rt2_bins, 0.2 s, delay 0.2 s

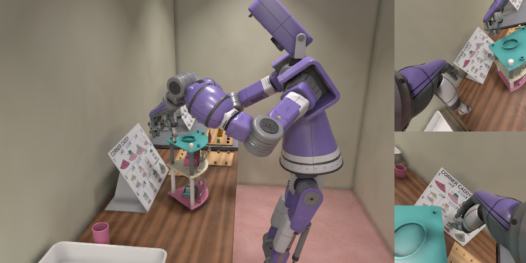R 523 -30 1096, -1 0 -100, 99 16 -1, 9, tips 15 34 125, 23 57 125, 6 59 126, -10 43 56. L 475 316 1172, 0 0 -100, -83 56 0, 76, tips 15 -1 124, 24 -92 125, 7 -92 125, -10 -41 66. Base. Camera 202 1408 1566, 14 -94 -32, -99 -14 -1

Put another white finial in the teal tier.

0 126 142 127 128 128 134 255 128 128 128 128 128 128 128 128 128 128 128 128 128 128 128 128 128 128 52 128 128 128 128 128 128 128 128 128 128 128 128 128 128 128
